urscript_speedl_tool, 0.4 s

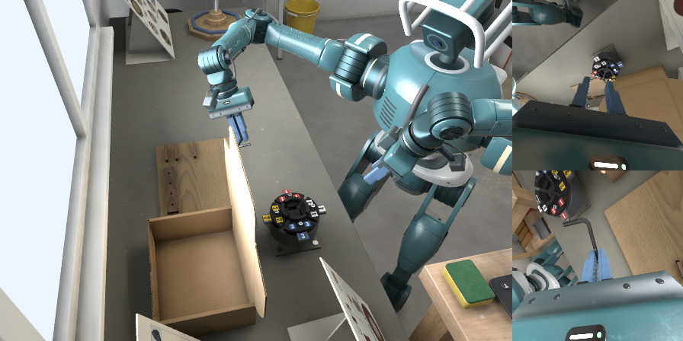R -24 706 818, 33 90 -30, -93 36 5, 5. L 250 589 579, -31 91 28, -56 7 -82, 28. Base. Camera 878, 1 71 70, 100 -2 0

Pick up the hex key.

speedl(in_tool([0.101, -0.163, 0.068, 0.22, 0.23, -0.90]), a=5) # right
rq_move(255) # right
speedl(in_tool([-0.064, -0.022, 0.060, 0.16, -0.32, -1.39]), a=5) # left
rq_move(190) # left
set_base([0.000, 0.000, 0.000])
